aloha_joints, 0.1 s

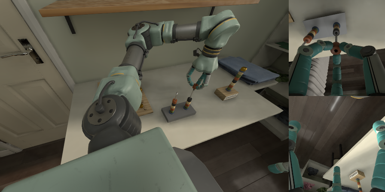R joints 117 18 -103 101 -96 98 138, 451 -34 227, 0 0 -100, 0 100 0, 142, tips 0 -82 147, 71 41 147, -71 41 147. L joints 106 63 -91 108 -123 125 17, 441 356 210, 0 0 -100, 97 26 0, 17, tips 0 14 146, 15 -9 146, -15 -9 146. Torso joints 254. Base. Head 67 46. Camera 57 77 551, 26 64 -72, 92 -38 0
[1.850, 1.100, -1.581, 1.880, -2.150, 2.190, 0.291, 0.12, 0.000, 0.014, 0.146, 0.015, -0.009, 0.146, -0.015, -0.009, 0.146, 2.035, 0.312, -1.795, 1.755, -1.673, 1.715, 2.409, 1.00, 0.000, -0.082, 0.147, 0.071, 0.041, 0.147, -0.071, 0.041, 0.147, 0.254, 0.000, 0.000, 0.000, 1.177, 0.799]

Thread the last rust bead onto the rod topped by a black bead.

[1.829, 1.104, -1.578, 1.887, -2.152, 2.170, 0.304, 0.01, 0.000, 0.005, 0.141, 0.002, -0.001, 0.139, -0.003, -0.002, 0.139, 2.035, 0.312, -1.795, 1.755, -1.673, 1.715, 2.409, 1.00, 0.000, -0.082, 0.147, 0.071, 0.041, 0.147, -0.071, 0.041, 0.147, 0.254, 0.000, 0.000, 0.000, 1.175, 0.799]
